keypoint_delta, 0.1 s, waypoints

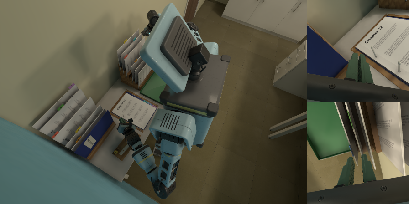R 29 799 944, -3 100 -3, -85 -1 53, 17. L -167 1007 401, -48 44 76, 80 57 18, 4. Base. Camera 1126, 5 87 48, 100 -6 0

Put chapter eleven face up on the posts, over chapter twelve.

R502511505501501511499499507 L500500500504503501497498500 B500500500
